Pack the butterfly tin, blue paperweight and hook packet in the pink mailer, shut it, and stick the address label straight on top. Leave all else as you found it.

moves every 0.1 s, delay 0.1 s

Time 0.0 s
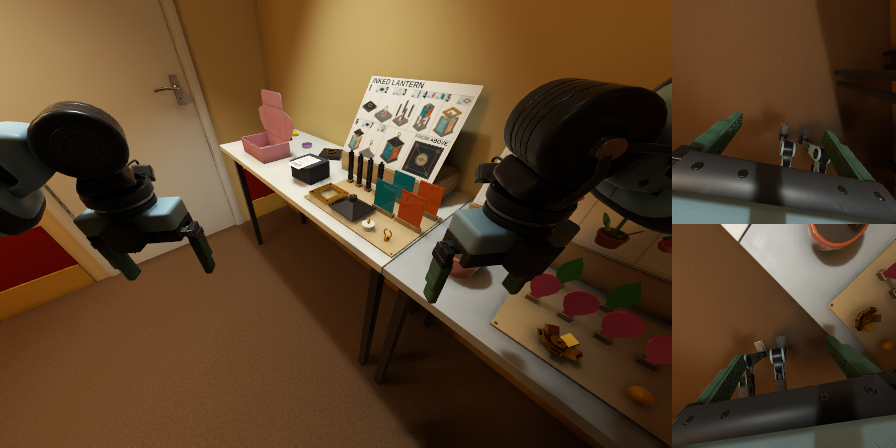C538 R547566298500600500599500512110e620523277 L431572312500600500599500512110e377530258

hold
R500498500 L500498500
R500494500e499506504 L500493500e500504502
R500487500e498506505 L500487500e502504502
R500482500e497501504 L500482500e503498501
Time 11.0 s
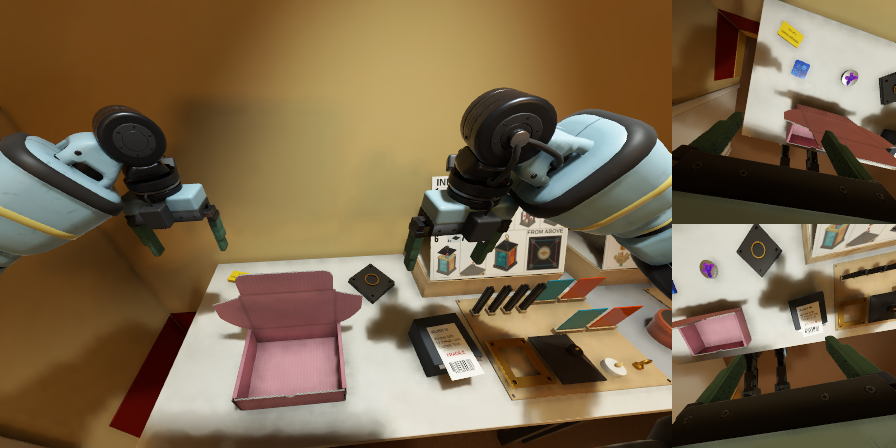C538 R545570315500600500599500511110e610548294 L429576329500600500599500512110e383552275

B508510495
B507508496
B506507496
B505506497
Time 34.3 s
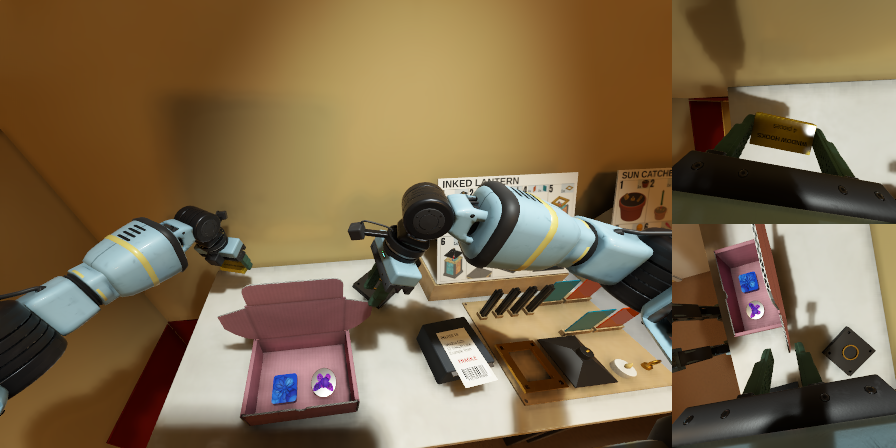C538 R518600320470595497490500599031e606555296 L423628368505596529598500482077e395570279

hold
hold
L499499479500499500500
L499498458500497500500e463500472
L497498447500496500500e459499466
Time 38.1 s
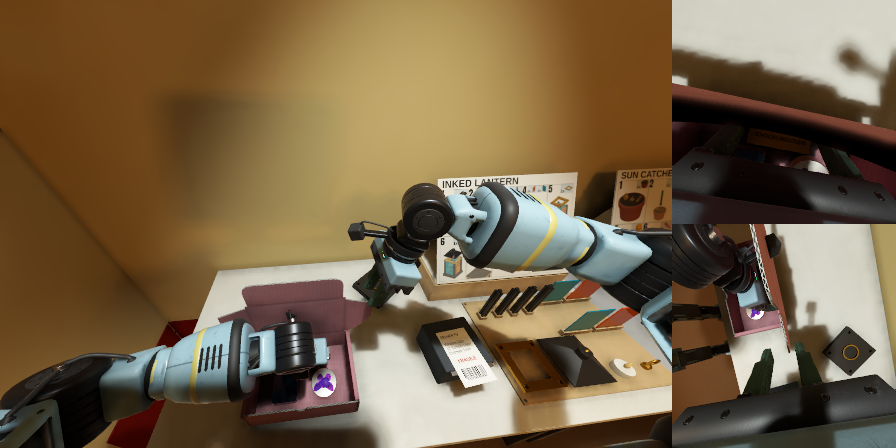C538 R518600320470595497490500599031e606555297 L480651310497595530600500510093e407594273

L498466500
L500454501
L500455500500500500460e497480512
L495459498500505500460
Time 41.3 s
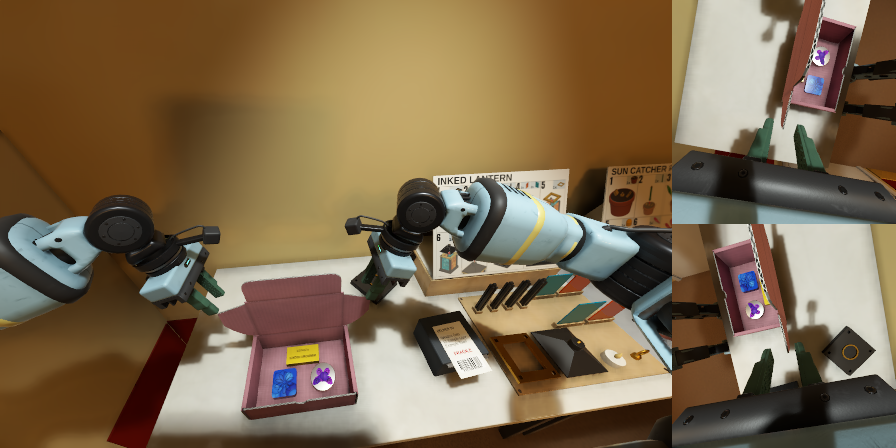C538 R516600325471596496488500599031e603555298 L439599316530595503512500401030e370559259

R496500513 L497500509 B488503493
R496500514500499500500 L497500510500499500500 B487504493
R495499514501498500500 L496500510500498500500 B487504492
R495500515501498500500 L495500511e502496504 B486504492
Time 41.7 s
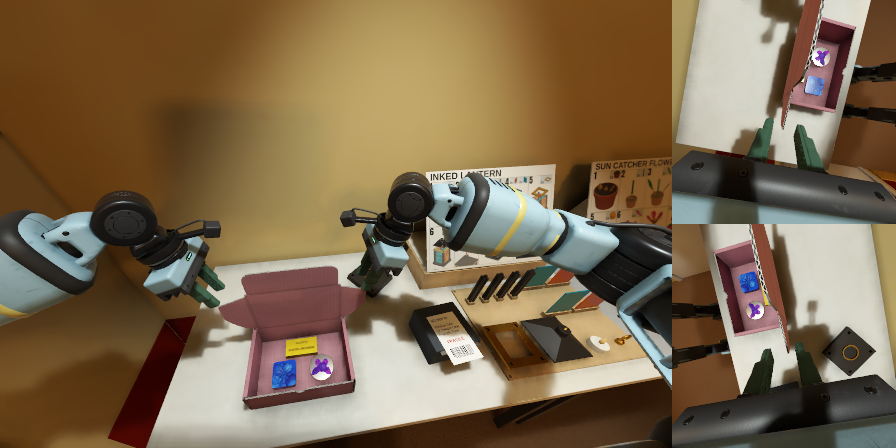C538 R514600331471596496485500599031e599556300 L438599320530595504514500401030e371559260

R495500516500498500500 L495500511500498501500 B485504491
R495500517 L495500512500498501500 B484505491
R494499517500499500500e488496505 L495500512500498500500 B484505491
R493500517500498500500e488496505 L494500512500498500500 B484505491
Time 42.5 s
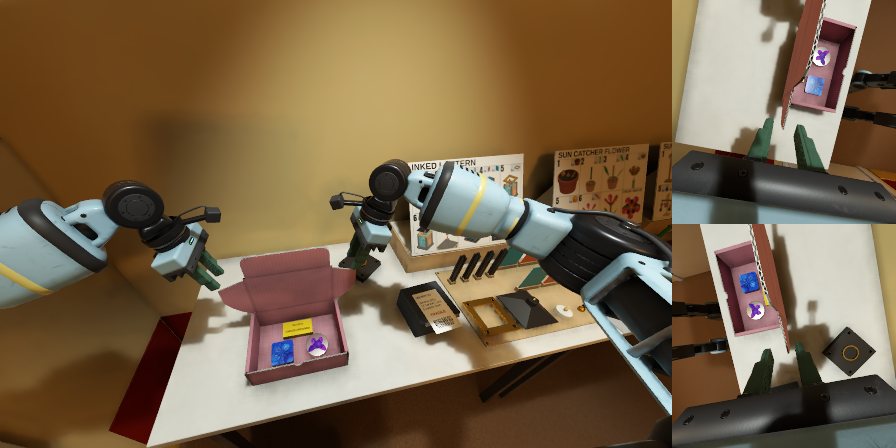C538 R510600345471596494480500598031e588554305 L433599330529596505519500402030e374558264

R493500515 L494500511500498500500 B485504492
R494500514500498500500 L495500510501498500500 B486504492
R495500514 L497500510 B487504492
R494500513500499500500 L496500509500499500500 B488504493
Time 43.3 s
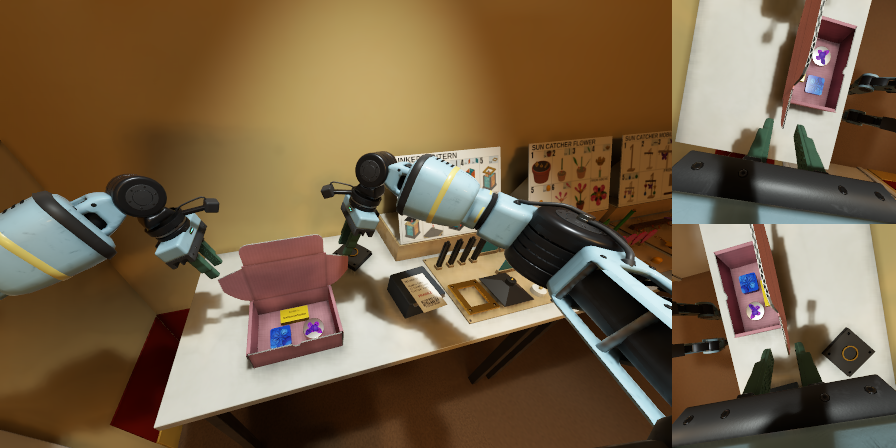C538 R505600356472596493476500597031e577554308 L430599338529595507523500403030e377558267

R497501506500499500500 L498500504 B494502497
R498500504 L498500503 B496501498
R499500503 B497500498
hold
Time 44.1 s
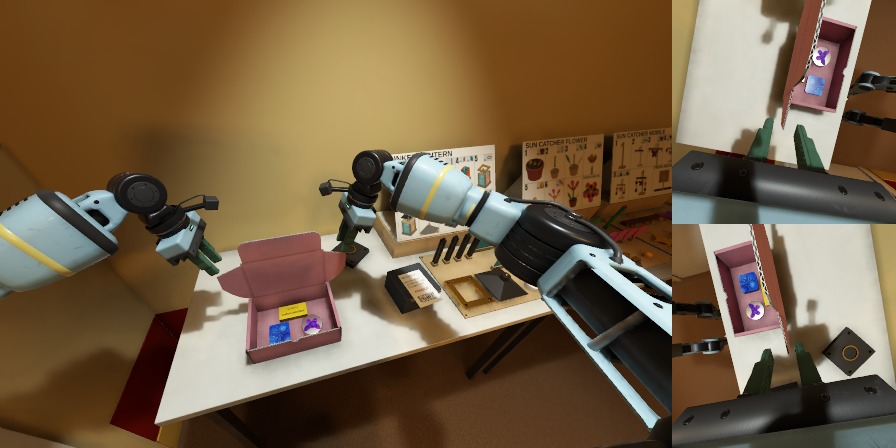C538 R505600358472596493475500597031e575554308 L429599339529595507524500403030e377558268

hold
R498510500 L504510499
R495520500 L508520499
R493525500 L510525499
R494522500 L509523499
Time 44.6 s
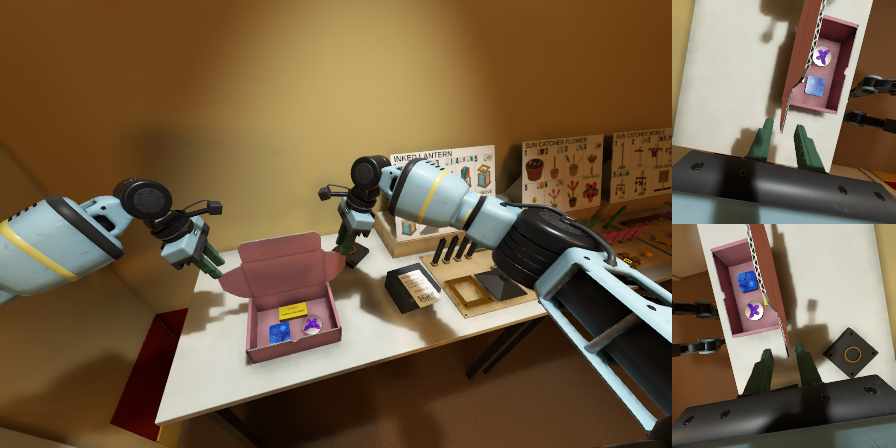C538 R503605358472596493475500597031e573557308 L431604339529595507524500403030e378561268

R496517499 L507518499
R497511499 L504511500
R498505500 L502505501500499501500
hold
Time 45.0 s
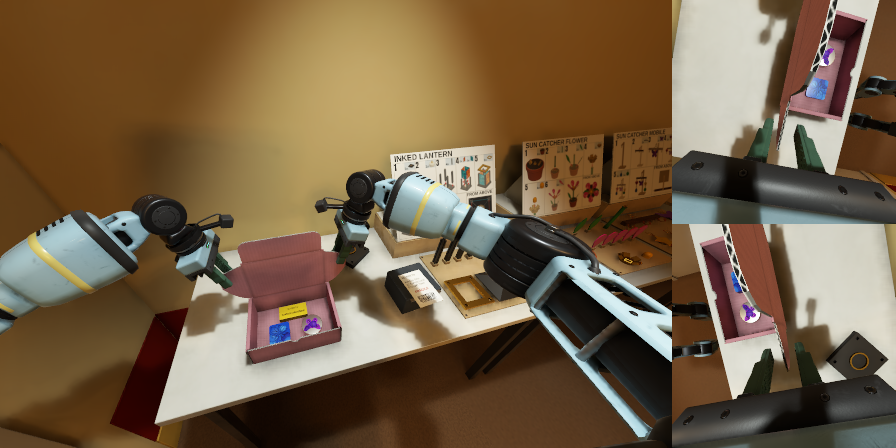C538 R502612358472596493475500597031e572560308 L434610339529595507524500403030e379563268

L500500500500500500500
R500499500500500500469 L499499499500500500470
hold
L500500500
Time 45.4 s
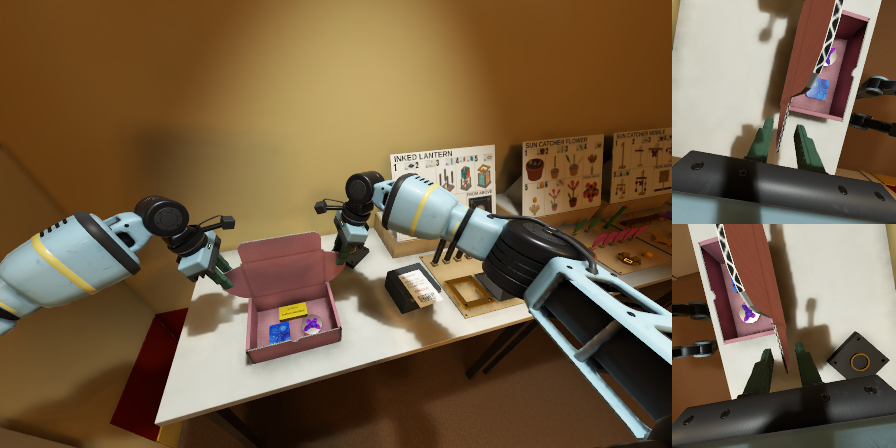C538 R501612358472596493475500597021e571560308 L434611339528596507525500403023e379563268

hold
hold
hold
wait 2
R501501496500510501500 L502501496501490500500
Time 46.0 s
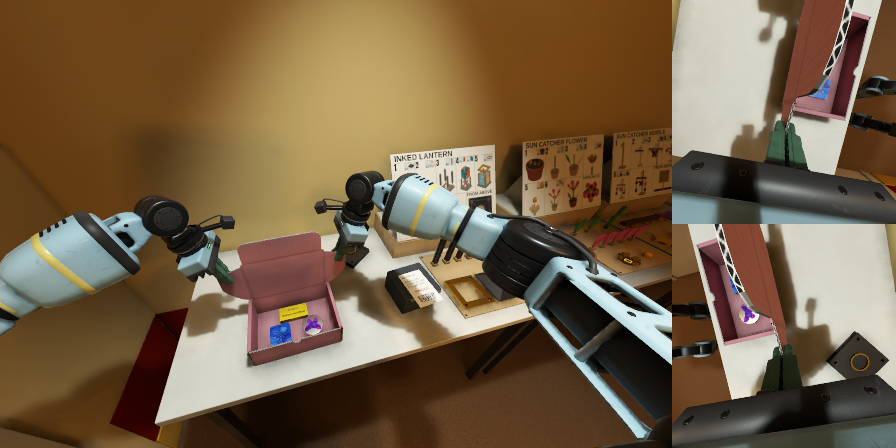C538 R501612358472596493475500597002e572560308 L434611339528596507525500403002e379563268

R502501492501520501500 L503501493501479500500
R502502489501525501500e523501496 L504502491502475500500
R501502490501526501500 L505502491502475499500
R500503490501526501500 L505502492501475499500
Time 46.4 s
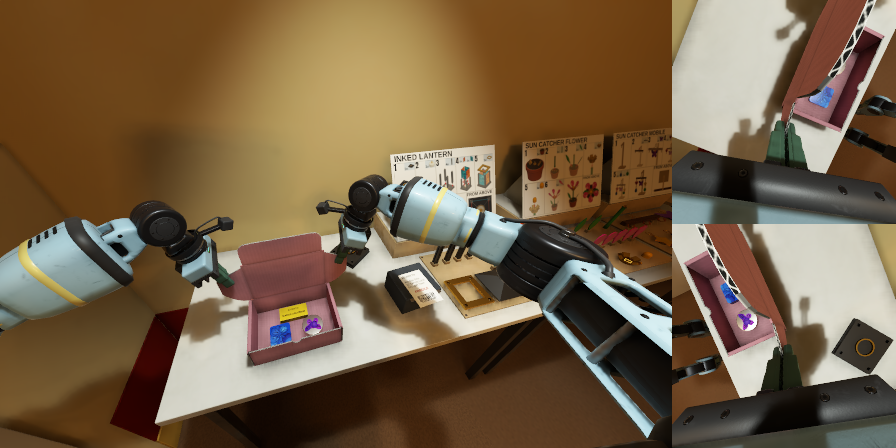C538 R502612355470595504504497600002e580560306 L435611336524595518552503414002e375564264

R500503491500525501500 L505503492501475499500e495500494
R499504491501525502500 L506503492502475499500e496500496
R499504491501525502500 L507504492502475499500
R498505491501525502500 L507504492502475499500
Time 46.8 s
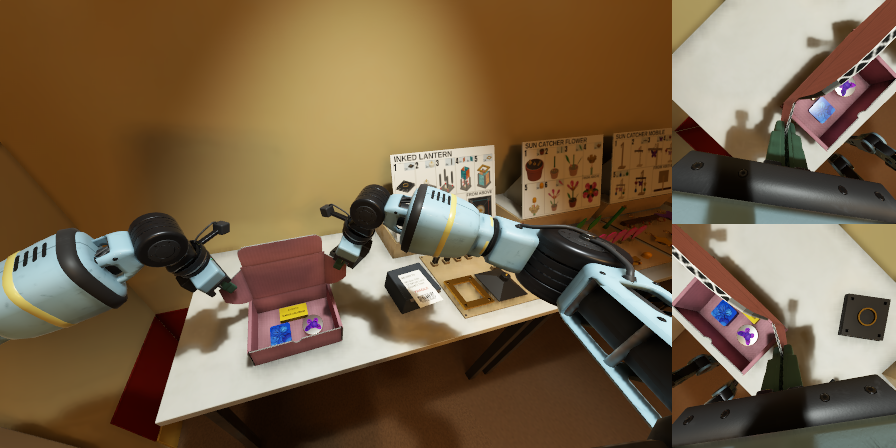C538 R501612350471594518540494592002e585561305 L437611333516594529579505439002e374564262

R498505492501526502500 L507505493502475499500
R497506492501526503500 L508506494503475498500
R497506492501525503500e496504500 L508506494503475498500
R497506492501525503500 L509506495503475498500
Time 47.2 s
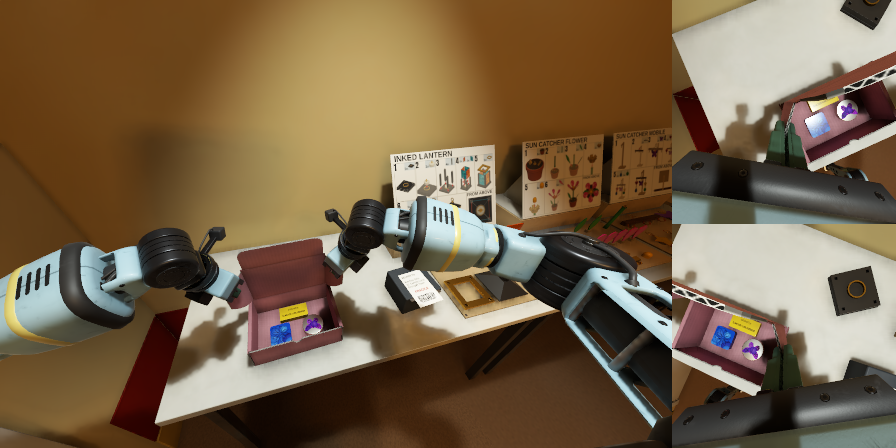C538 R500613346476591532571494571002e585563305 L440612330505592540596506473002e376568263

R497507493501525504500 L509507495504476497500
R496508492502525505500 L509507495505476497500
R497509492504524505500 L509509494507477497500
R498511491507521507500 L509511492510479498500e512515505
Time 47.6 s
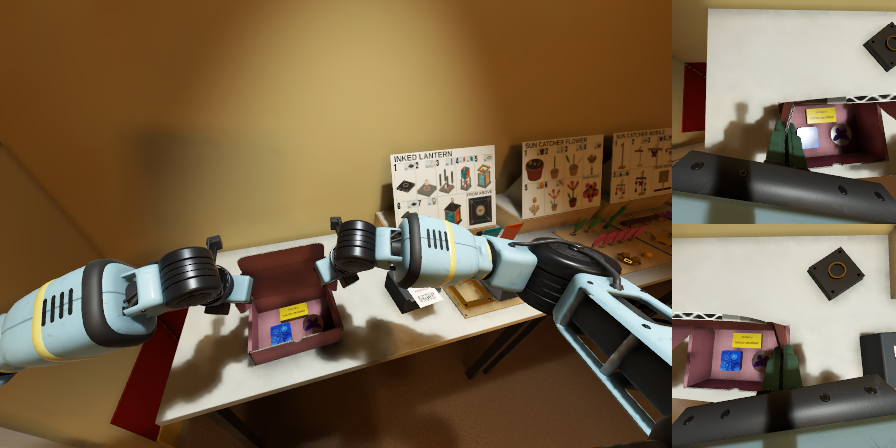C538 R497614343483587546591497541002e582568304 L444613328493587548600504509002e381573266

R499514490511518508500 L508514490514483499500
R502517488515511507500 L506518488517490501500
R505520487519504506500e507523490 L504521486520497504500
R506522488520500505500e509523488 L503523486520501505500
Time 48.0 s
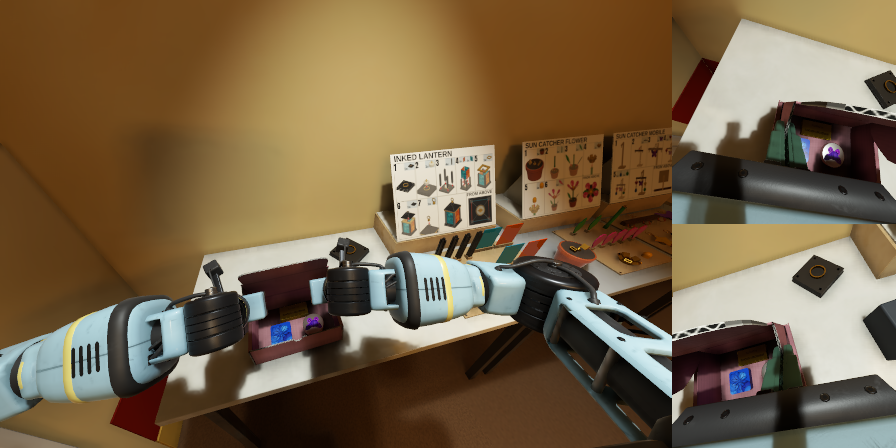C538 R497619337483571568598502522002e583577301 L447618324481571567596499529002e384582264

R505522490521500504500e506525486 L502524487520502506500
R505523493521499503500e503525485 L501525489520502506500
R505523495521499503500e501524486 L500525490519502506500
R504522497519499503500e498523487 L499524492517502506500
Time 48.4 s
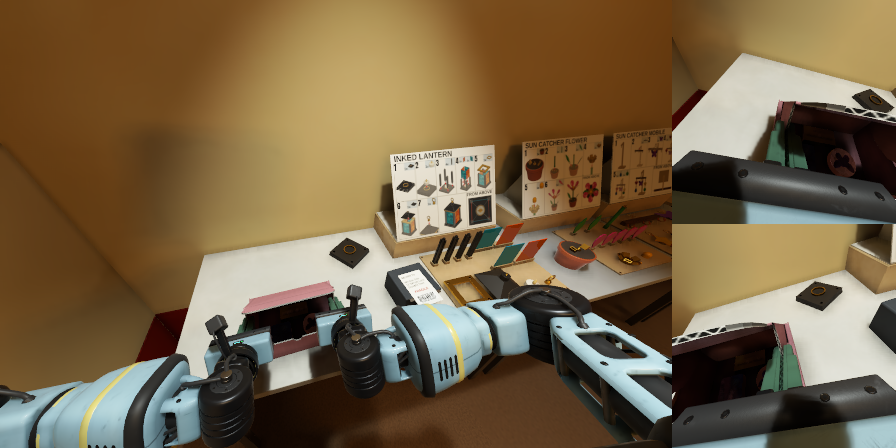C538 R498627333477542588597501525002e585588294 L448626319476540588597500526002e387592259

R503519499517500502500e495519489 L499521493514502505500
R503512500509501501500 L499515495507501502500
R502505502502501500530 L499509497501501500530
hold
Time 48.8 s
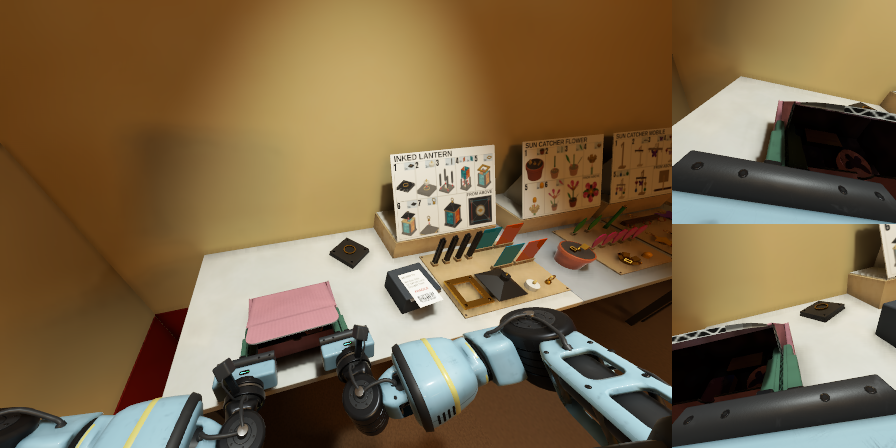C538 R499633331474521594596499527002e584594291 L449631318475520595597502525002e390596257

R502502502
hold
hold
hold
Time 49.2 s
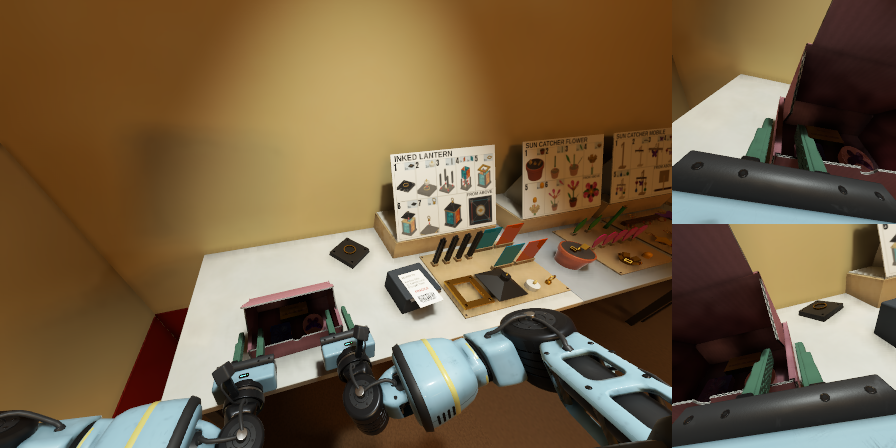C538 R499634331475522594597499526032e584593291 L448633317476522595597502524032e389596257

hold
hold
R505496485 L506496484
R510492471500498499468 L510492469499499500468
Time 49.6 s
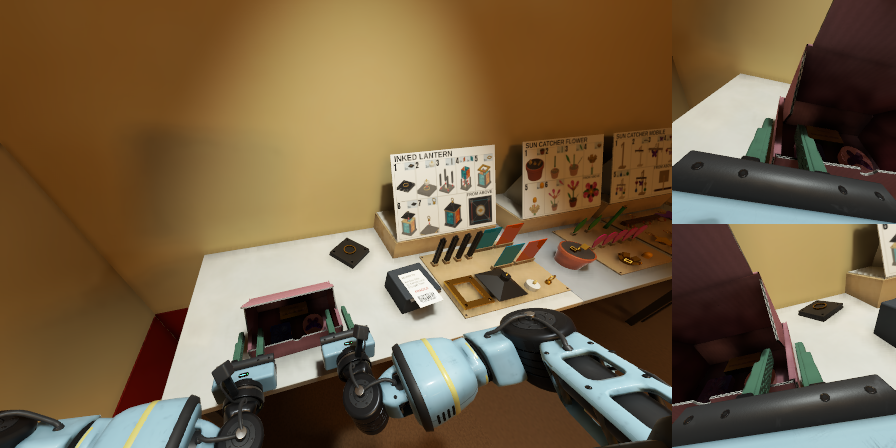C538 R500633329475522594597499526032e585594290 L449632315476522595597502524032e389597256

R510488467501496496500e512498498 L508490467495499499500
R505484472502494491500e507492503 L500491475489500497500
R497481479502491484500e501486509 L488493488481502496500
R491479484502488479500e497480514 L481494497476505495500
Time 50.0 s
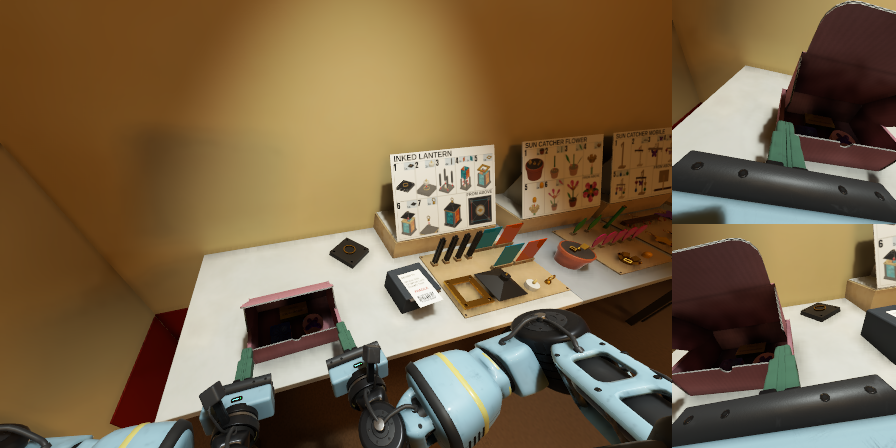C538 R502626317469525592593485535000e588591291 L449628304478538590597502523000e385595253

R489477486503486477500e494477517 L478494502473505494500
R489477487503486477500e491475517 L478493506473506493500
R488477489503486477500e488473518 L478493513475511495500
R486477492503486477500e485470517 L476493521479516497500
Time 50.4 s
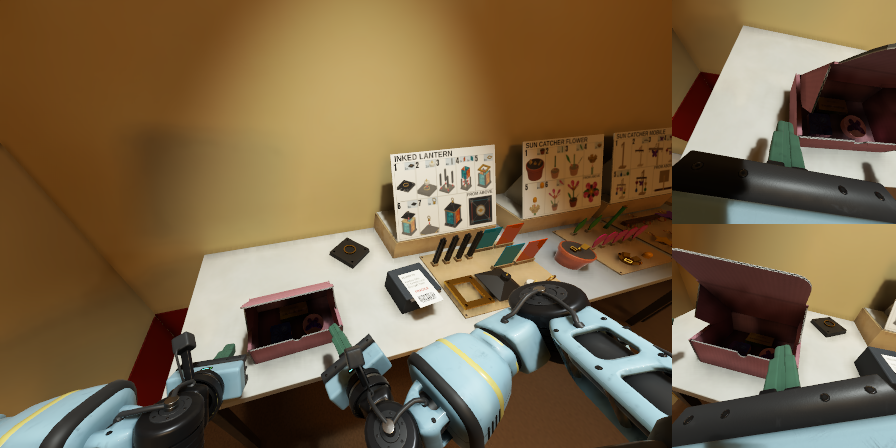C538 R498617312462532587576458549000e586583297 L441625306489567573599501514000e374583250

R484478495503486476500e483467517 L475494531484521497500
R483477498503487477500e480463517 L475493539487523497500
R483478499503487478500 L476494540488523498500
R484479500503488479500 L478493539489522498500
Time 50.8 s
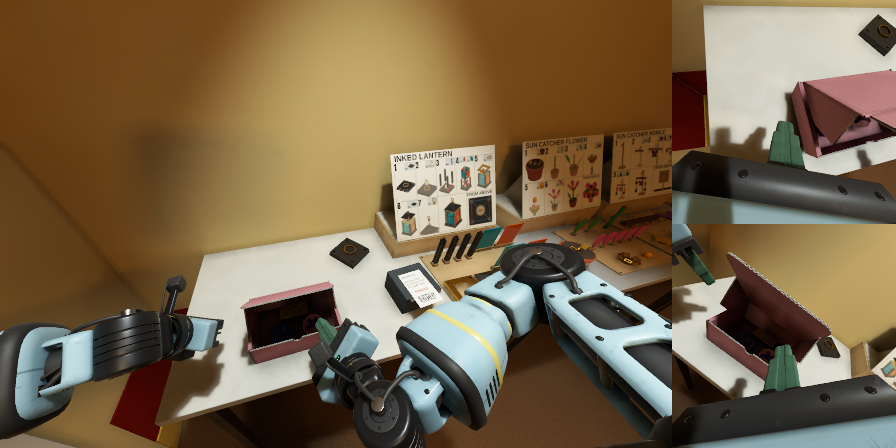C538 R490606310457544579542432560000e577565306 L429622322513584553598498479000e363562245

R485479500502488479500 L484496537490523498500
R485479500502488478500e481458507 L492500535491524498500
R484480501503487477500e480456505 L507505532493526499500
R485482502503486477500e481458502 L523510529498528501500
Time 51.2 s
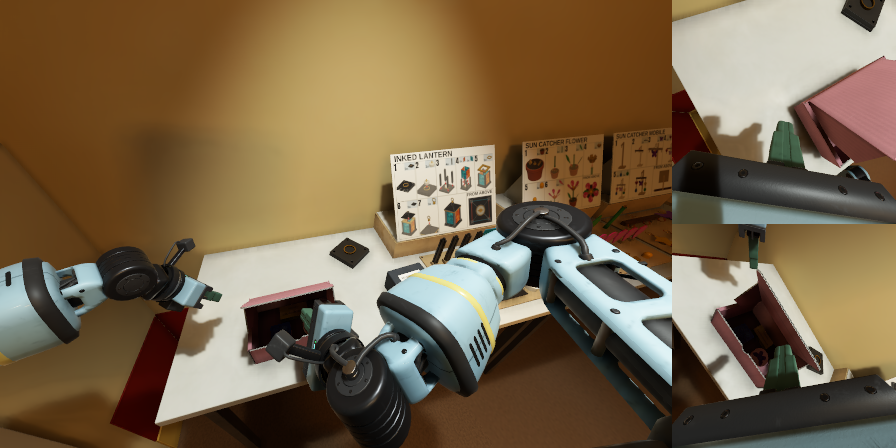C538 R484598310459553574511422562000e571553309 L425622336529589536587492451000e366559252

R487491505502487478500 L536516525501529502500
R488500511502487478500 L544518522502528502500
R491504511502491484500 L547519520502528502500
R496502505501496493500 L547521519502527502500
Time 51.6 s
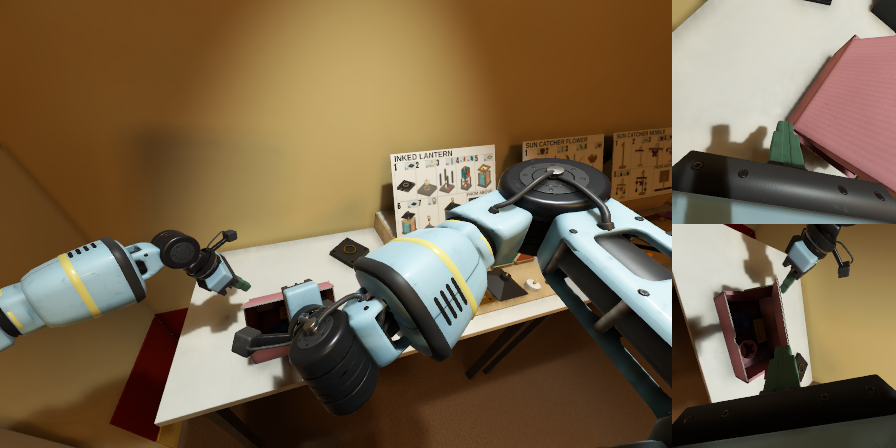C538 R478595314465564569472423557000e563536309 L444629348540590520555494417000e383565271

L546520517502523502500
L544519513502517501500e543510524
R500500500 L542519510502511501500
L541518508501507501500
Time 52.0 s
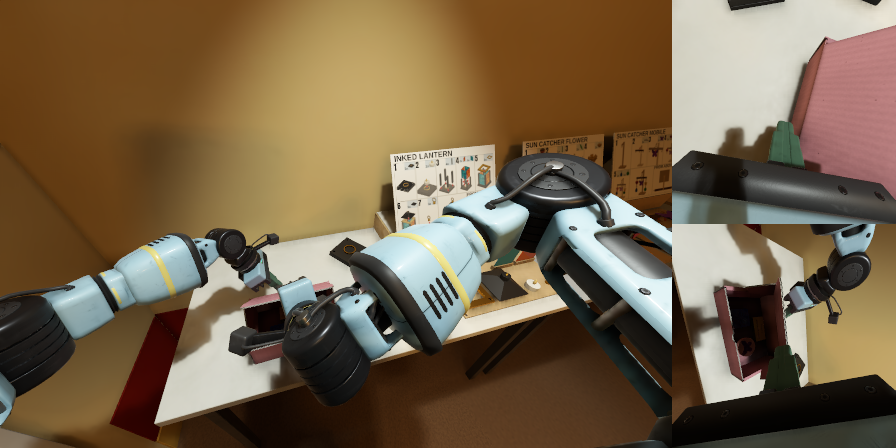C538 R478595314465564568470423557000e562536309 L463638354543590510531496405000e402571283

R500501500 L530514504501504501500
L513506502
hold
hold
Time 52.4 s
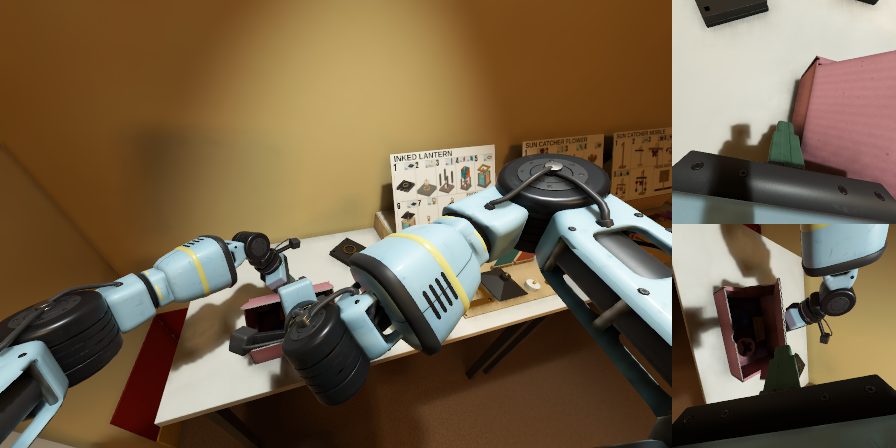C538 R478596314465564568471423557000e562536309 L471641355542590509527497404000e410573285

hold
hold
R499500504 L501500496
R498500508 L502500493500500499500
R498503508
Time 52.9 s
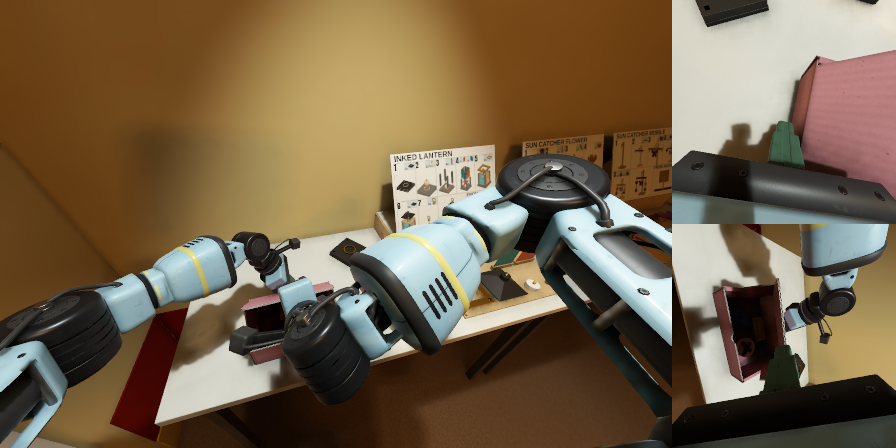C538 R477596315465564568471423557000e563536309 L471641354542590509527497404000e408573284

R498506507 L500501498500500500500
R498509505
R498512504 L501501500
R499514501
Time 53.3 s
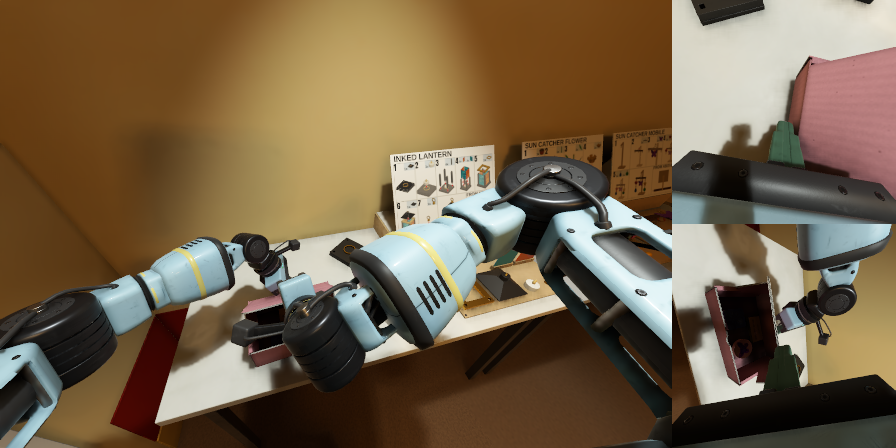C538 R477597317465564568471423557000e562538309 L471641353542590509527497404000e408573285

R500517498
R501521496501500501500e495513501
R501525494502500502500e494516501
R502528494504500502500
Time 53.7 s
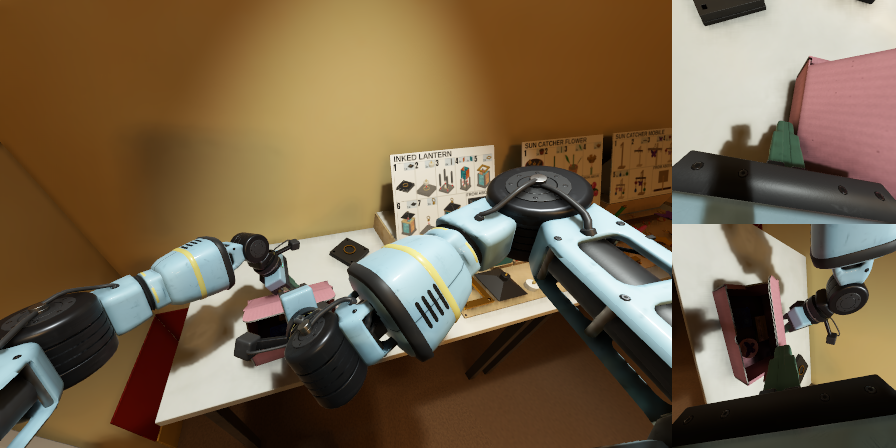C538 R478602314465563569471423556000e561541310 L471641354542590509527497404000e408573285

R502530496505500502500
R501531499506500503500
R500530501507500504500
R500530503507500504500
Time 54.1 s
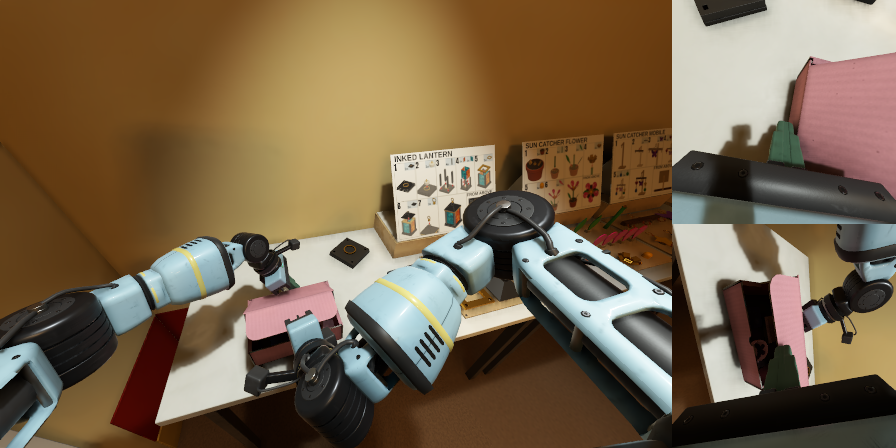C538 R479615311462556573474417550000e558554309 L471641354542590509527497404000e408573284

R498529507506500503500e493522497
R496526515e494514497
R494521520e498508498
R496512514
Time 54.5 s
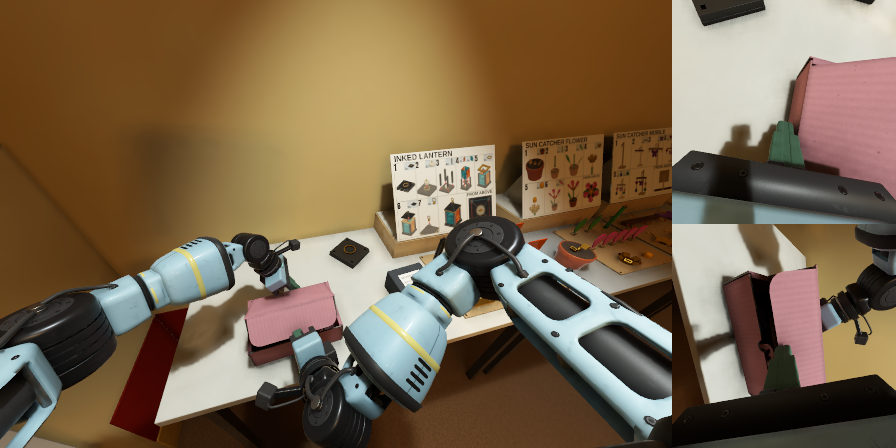C538 R478626315460550577477413544000e556560308 L471641353542590509527497404000e408573284

R499505505
hold
hold
R504490489500500500500
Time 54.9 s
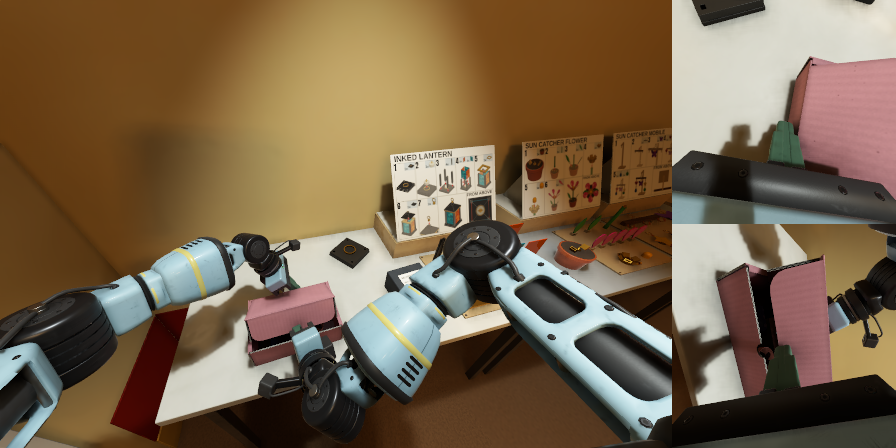C538 R477628317460550577477413544000e556561308 L471641353542590509527497404000e408573284

R507479478500499500500
R506468480e501483503
R503463489499500500540e502476503
R500461497496500498540e506470503
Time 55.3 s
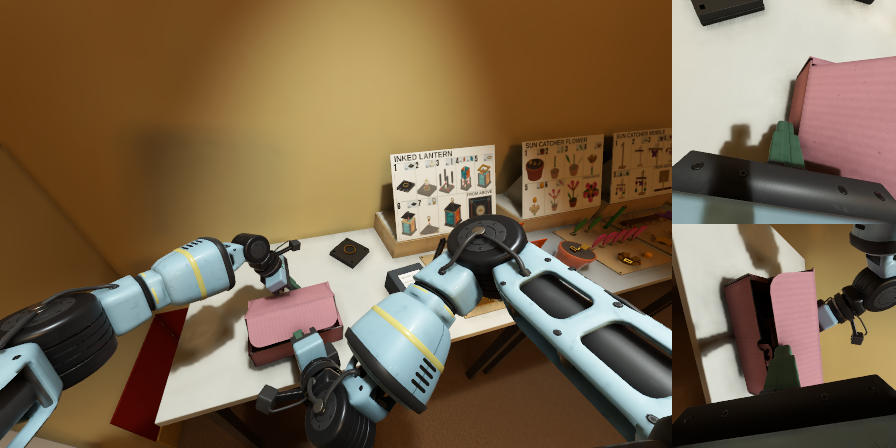C538 R479620310460550577477413544000e556557308 L471641353543590509527497404000e408573284

R499462503492500495540e512465503
R497467512486500491529e514462501
R494472519482500490500e515462499
R493486520483499491500
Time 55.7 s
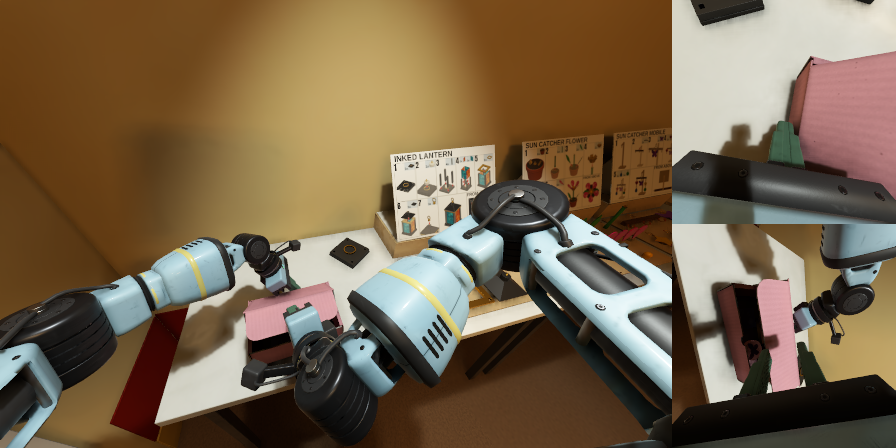C538 R478602313465565568469424557044e562539309 L471641353543590509527497404000e408573284

R493501518485499493500
R495509517487500493500
R496510516488500494500
R497516507489500494500
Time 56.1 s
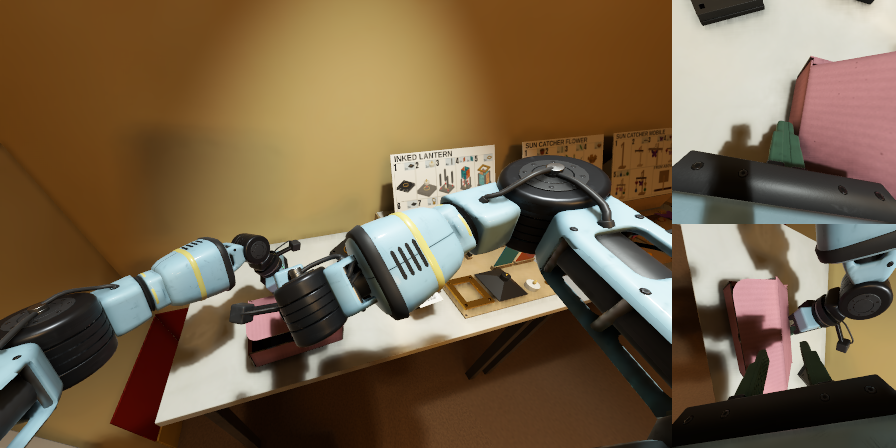C538 R476603321473581552462442572044e562537309 L471641353543590509527497404000e408573284

R500524497490500495500
R501527494494500497500
R502526496e496512501
R500526501
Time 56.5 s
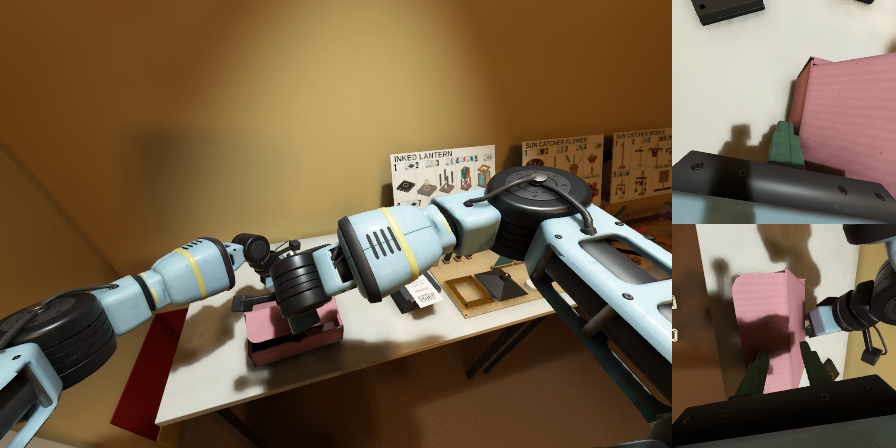C538 R475611321478588542459453578044e560541309 L471641353542590509527497404000e408573284

R498526506
R498526508
R499526506
R500525500
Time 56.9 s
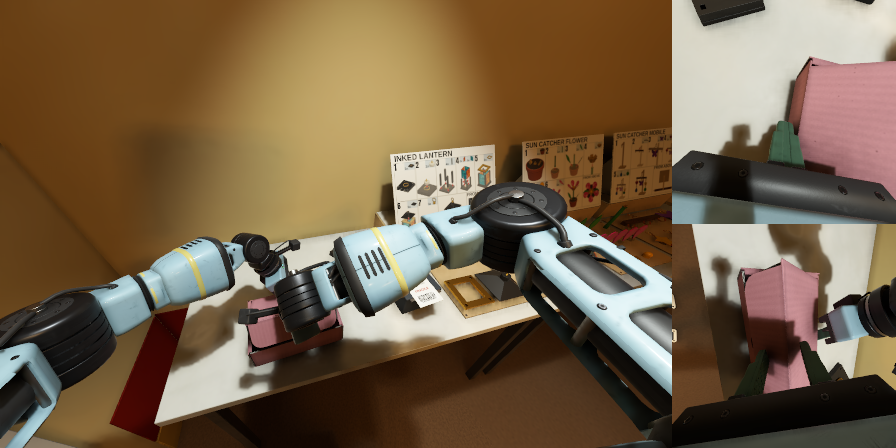C538 R475623322478588541458453578044e558548309 L471641353542590509527497404000e408573284

R502522494
R502514495
hold
hold
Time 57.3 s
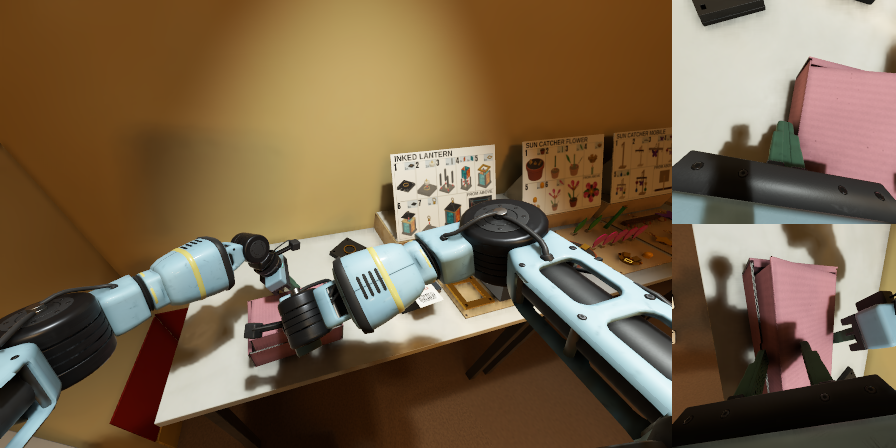C538 R476630320478588542459453578045e558553309 L471641353542590509527497404000e408573284

hold
R504491490502500501515
R507482479505500502500e505489501 L500498499
R509482473512500506500 L495481500500500502500
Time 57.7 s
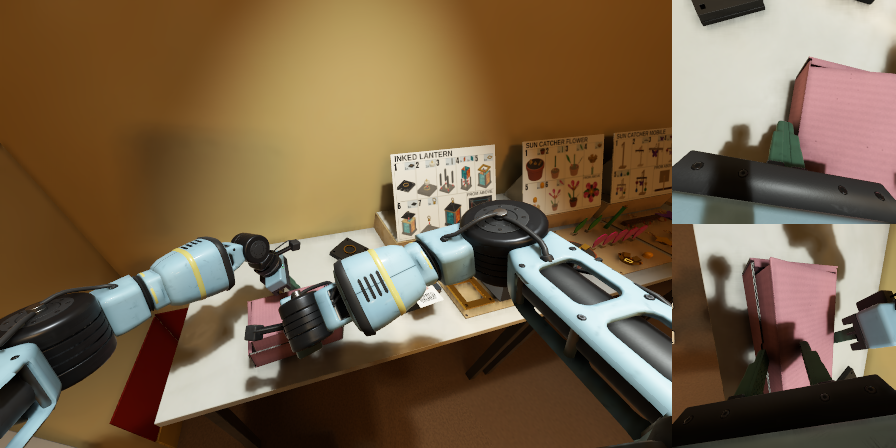C538 R477628317477587544459451577054e559551309 L471641353543590509527497404000e408573284

R512488474518500510486 L490465498501500504500e486475501
R524491486517501509500 L491460488501500505500
R538491503512502506500 L496464474500499505500
R548493513508502504500e548494498 L504473463500499505500
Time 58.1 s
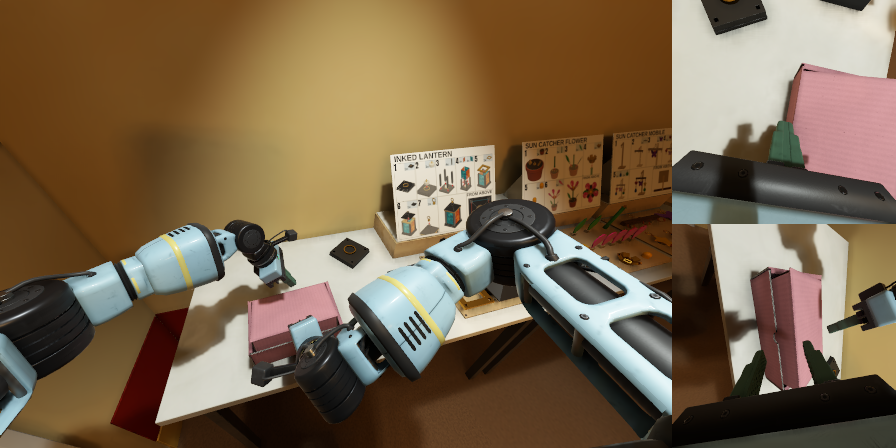C538 R485623310468572562466431564046e567553309 L468628350537592510527500404000e399563283

R551492518506501503500e554489494 L511481458500500505500
R550492520505501502500e556488489 L514490455500500505500
R548492523505502502500e556489485 L514498455500500505500
R537492533505502502500e546492483 L511509464500500503500
